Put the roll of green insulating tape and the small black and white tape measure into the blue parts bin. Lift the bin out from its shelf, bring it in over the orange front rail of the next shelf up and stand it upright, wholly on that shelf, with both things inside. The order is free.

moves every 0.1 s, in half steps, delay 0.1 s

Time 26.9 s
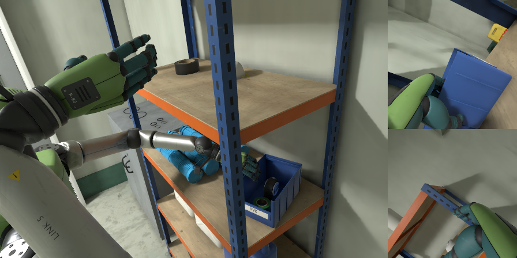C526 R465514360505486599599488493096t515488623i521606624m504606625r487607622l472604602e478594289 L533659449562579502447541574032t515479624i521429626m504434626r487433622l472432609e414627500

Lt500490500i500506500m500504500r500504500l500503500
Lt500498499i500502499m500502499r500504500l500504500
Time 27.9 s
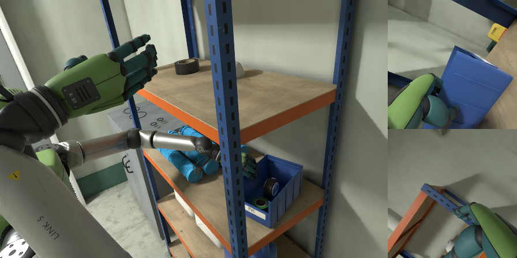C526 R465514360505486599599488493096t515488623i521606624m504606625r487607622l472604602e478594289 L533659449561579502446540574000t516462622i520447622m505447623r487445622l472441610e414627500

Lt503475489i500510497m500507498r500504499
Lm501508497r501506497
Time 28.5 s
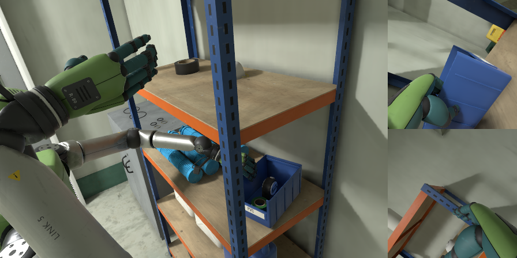C526 R465514360505486599599488493096t515488623i521606624m504606625r487607622l472604602e478594289 L531659449561580502447539575000t516462623i520449623m504449624r487447622l472442609e414626500

L445454504500506497500t503472486i500509496m501508496r501504498e459476538
L443452502498508496500e459478536
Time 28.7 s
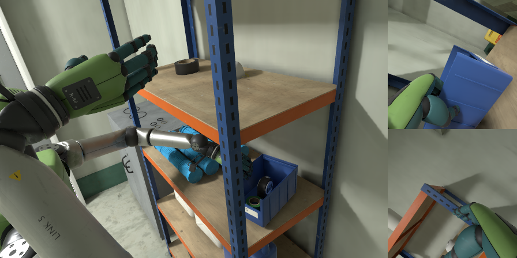C526 R465514360505486599599488493096t515488623i521606624m504606625r487607622l472604602e478594289 L526656449560580501447538576000t516463623i520449623m503449624r487448622l472442609e411625503

L453466500e464486527
L475482501
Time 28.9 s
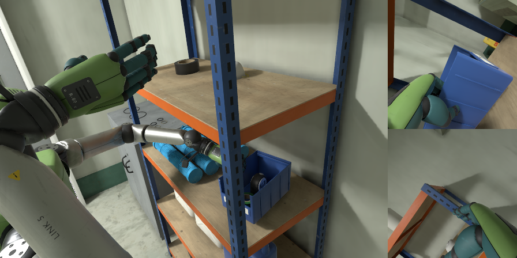C526 R465514360505486599599488493096t515488623i521606624m504606625r487607622l472604602e478594289 L520651449560580500450538577000t516462623i521449623m503449624r488447622l472442609e407622507

L492490500499502499500
L500494500
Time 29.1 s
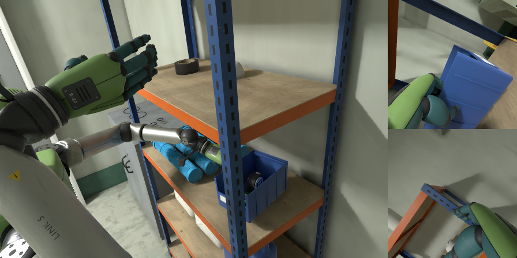C526 R465514360505486599599488493096t515488623i521606624m504606625r487607622l472604602e478594289 L518650449560580500450538578000t516462623i521449623m503449624r488447622l472442609e404621508

L501496499498500496500m502509495r500503499
hold
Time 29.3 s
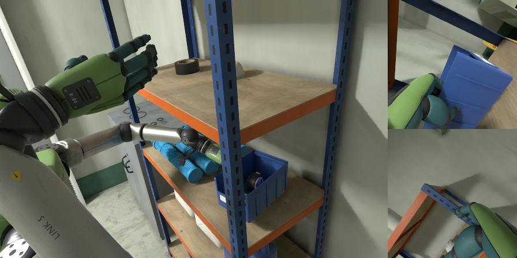C526 R465514360505486599599488493096t515488623i521606624m504606625r487607622l472604602e478594289 L519650449560580499450538578000t516462623i521449623m503449624r488447622l472442609e405621508

L497496500
L494494500497500497500
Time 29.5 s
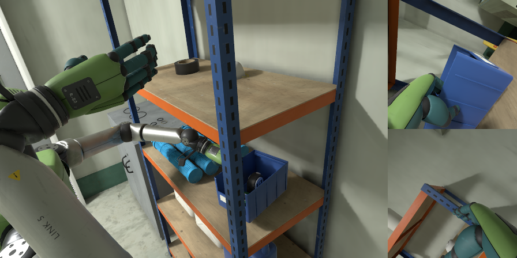C526 R465514360505486599599488493096t515488623i521606624m504606625r487607622l472604602e478594289 L519650449561580499450539578000t516462623i521449623m506449624r487447622l473442609e405621508

L482490499497502497500
L465486497500506497500
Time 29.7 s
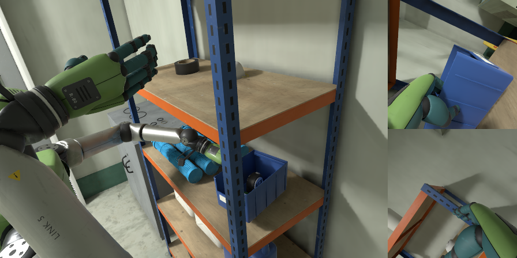C526 R465514360505486599599488493096t515488623i521606624m504606625r487607622l472604602e478594289 L518650449561580499450539578000t516462623i521449623m506449624r487447622l473442609e404621508

L443478494500508497500i499508497m499510494r501504498
L429470489499510499500
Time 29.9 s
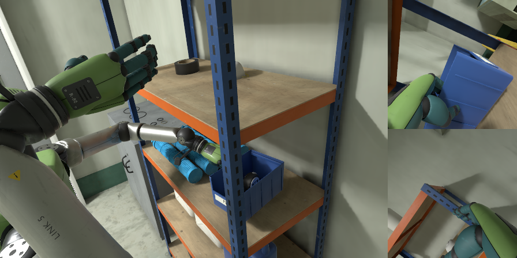C526 R465514360505486599599488493096t515488623i521606624m504606625r487607622l472604602e478594289 L513649449561579498452538579000t516462623i521449623m506449624r487447622l473442609e402621510

L414462484499512499500
L407456480499514499500e443476529
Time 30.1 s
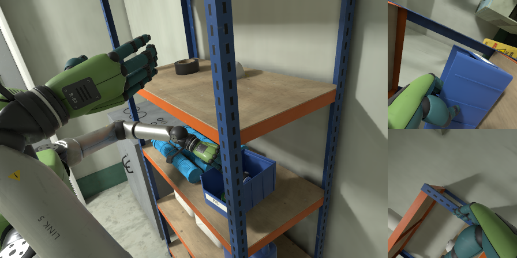C526 R465514360505486599599488493096t515488623i521606624m504606625r487607622l472604602e478594289 L505645447560580496455538581000t516462623i521449624m505449624r488447622l473442609e397620513

L406452473499514499500
L405452467499514499500
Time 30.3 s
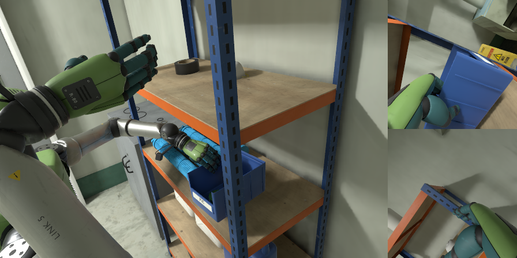C526 R465514360505486599599488493096t515488623i521606624m504606625r487607622l472604602e478594289 L495640445560580493460538583000t516462623i521449624m505449624r488447622l473442609e390618516

L408450461497514497500
L412448460497514497500
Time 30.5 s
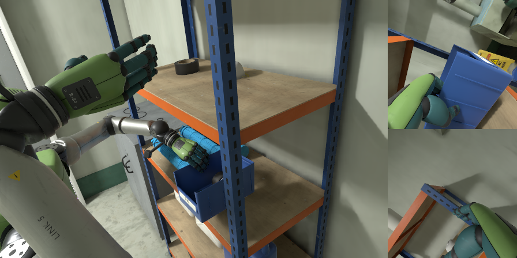C526 R465514360505486599599488493096t515488623i521606624m504606625r487607622l472604602e478594289 L485635441560580490464538585000t516462623i521449624m505449624r488447622l473442609e385615518

L416444458499514499500m500511493
L418442457499514499500e473468508
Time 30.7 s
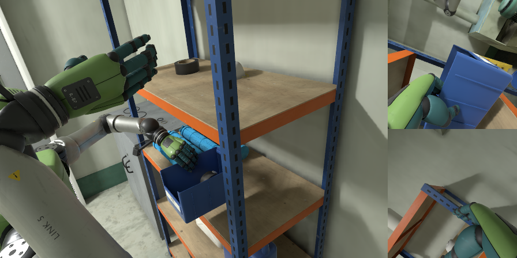C526 R465514360505486599599488493096t515488623i521606624m504606625r487607622l472604602e478594289 L476630436560579487468538587000t516462623i521449624m505449624r488447622l473442609e380613520

L418438457499514499500
L420436456497512500500
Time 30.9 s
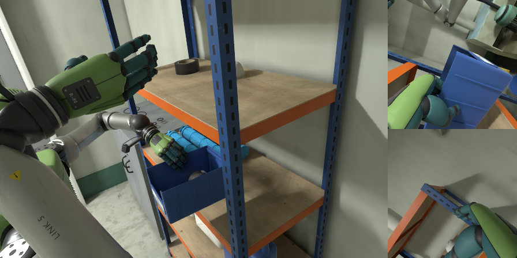C526 R465514360505486599599488493096t515488623i521606624m504606625r487607622l472604602e478594289 L467624432559579484473538588000t516462623i521449624m505449624r488447622l473442609e377610521

L426430459497510500500
L430426460499508499500
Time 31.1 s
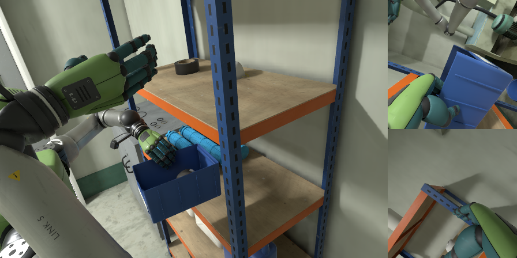C526 R465514360505486599599488493096t515488623i521606624m504606625r487607622l472604602e478594289 L459617427558580482476538589000t516462623i521449624m505449624r488447622l473442609e375607521

L436418463497506497500
L442412466497504497500e507452495
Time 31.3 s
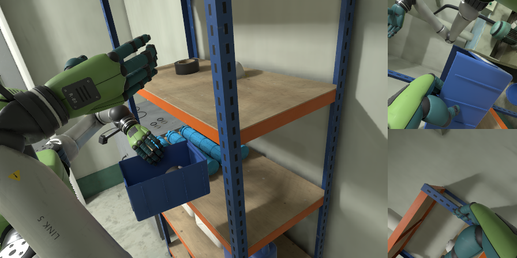C526 R465514360505486599599488493096t515488623i521606624m504606625r487607622l472604602e478594289 L451609423557580480478538590000t516462623i521449624m505449624r488447622l473442609e374603521

L452404469e512444492
L461400475e515442489
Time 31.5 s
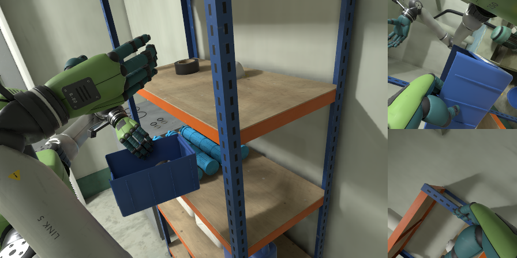C526 R465514360505486599599488493096t515488623i521606624m504606625r487607622l472604602e478594289 L445599419557579480480538590000t516462623i521449624m505449624r488447622l473442609e375598521

L470394483497498500500i499507497m500512492r500503499e516440485
L480394489497496500500e518440484
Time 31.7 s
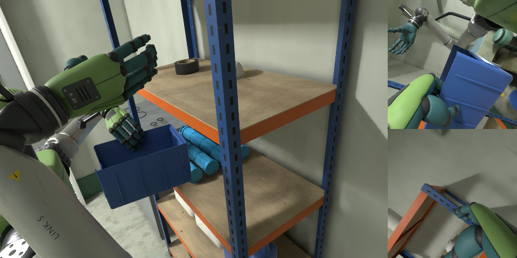C526 R465514360505486599599488493096t515488623i521606624m504606625r487607622l472604602e478594289 L442588416557579480479538590000t516462623i521449624m505449624r488447622l473442609e377592520

L488392495497492497500e518442481
L496390499497490497500e518440478
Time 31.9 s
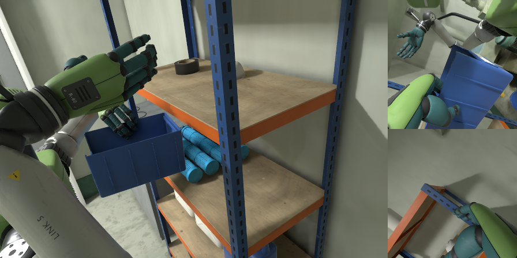C526 R465514360505486599599488493096t515488623i521606624m504606625r487607622l472604602e478594289 L440577416557580481477538590000t517462623i520449624m507449624r488447622l473442609e379585518

L502390504497490497500m498513491r500504498e515440475
L510388509497488497500e514442473
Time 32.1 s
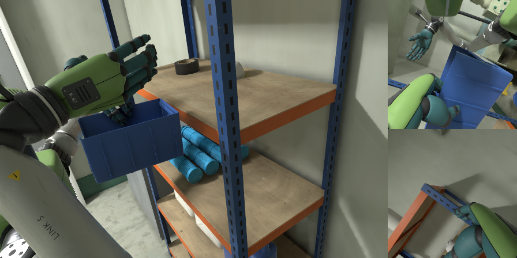C526 R465514360505486599599488493096t515488623i521606624m504606625r487607622l472604602e478594289 L440565416558580483474538589000t517463623i520449624m507449624r488447622l473442609e381579515

L528398520497484497500e514448473
L547410532497480497500e514454473
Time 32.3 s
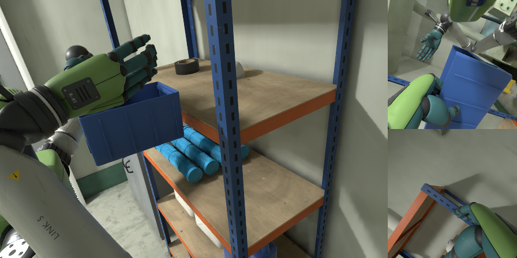C526 R465514360505486599599488493096t515488623i521606624m504606625r487607622l472604602e478594289 L441554417558580485470538587000t516462623i520449624m504450624r487448622l473443609e383572512

L564430543498478496500i500506497m501512492l501501500e513466477
L574448549498476496500e513476482
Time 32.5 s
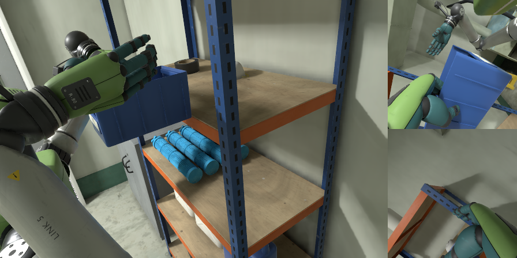C526 R465514360505486599599488493096t515488623i521606624m504606625r487607622l472604602e478594289 L447545421559580490463538585000t516462623i520449624m504450624r487448622l473443609e385567509

L586464555498476496500e516486485
L587478556498476496500t501472486m499513491e517492488
